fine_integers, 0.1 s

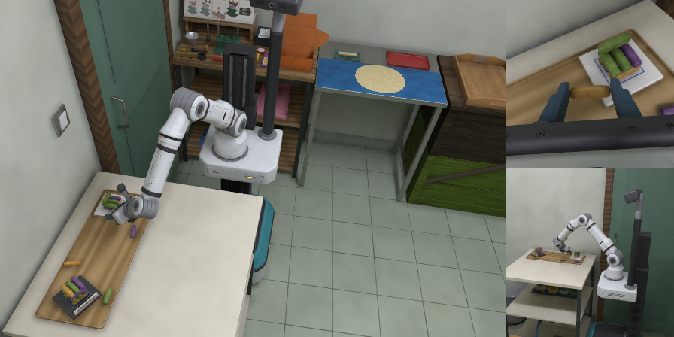R 537 -343 907, -29 -73 -62, -92 39 -3, 52. Base. Camera 1472 268 2180, -70 -8 -71, -16 99 5
53709,-34336,90721,12684,-19514,6498,5166,0,0,0

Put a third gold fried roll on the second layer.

51922,-35267,92085,14241,-18588,7390,5124,-14,-4,6
